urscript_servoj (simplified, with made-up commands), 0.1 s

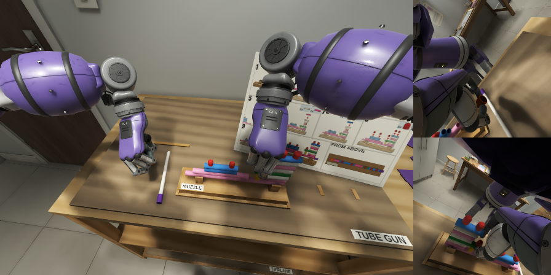R joints 124 6 -94 75 127 -107 -117, 416 24 127, -2 -1 -100, -98 -19 2, 13, tips 15 27 125, 15 67 126, 6 44 71, -10 41 64. L joints 95 84 -73 117 122 -90 -136, 328 284 73, 21 -32 -92, 93 36 8, 7, tips 18 -31 107, 18 -61 108, 7 -45 63, -10 -43 56. Torso joints 373. Base. Head 28 46. Camera 174 38 433, 61 33 -72, 47 -88 0
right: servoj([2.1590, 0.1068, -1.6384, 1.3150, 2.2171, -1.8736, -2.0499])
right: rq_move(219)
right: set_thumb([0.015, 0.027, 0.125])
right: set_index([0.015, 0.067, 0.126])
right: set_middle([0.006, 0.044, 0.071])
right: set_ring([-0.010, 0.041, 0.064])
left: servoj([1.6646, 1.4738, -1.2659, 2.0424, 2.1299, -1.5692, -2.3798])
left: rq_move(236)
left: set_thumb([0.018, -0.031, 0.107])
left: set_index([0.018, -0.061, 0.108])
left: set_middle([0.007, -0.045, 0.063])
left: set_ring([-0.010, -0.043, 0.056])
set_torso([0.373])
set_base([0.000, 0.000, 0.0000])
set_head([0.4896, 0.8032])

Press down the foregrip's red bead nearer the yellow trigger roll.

right: servoj([2.1775, 0.1072, -1.6205, 1.3141, 2.2336, -1.8939, -2.0367])
right: rq_move(221)
right: set_thumb([0.015, 0.027, 0.124])
right: set_middle([0.006, 0.044, 0.073])
right: set_ring([-0.010, 0.041, 0.065])
left: rq_move(255)
left: set_thumb([0.018, -0.035, 0.104])
left: set_index([0.019, -0.053, 0.104])
left: set_ring([-0.010, -0.043, 0.055])
set_head([0.4870, 0.8032])
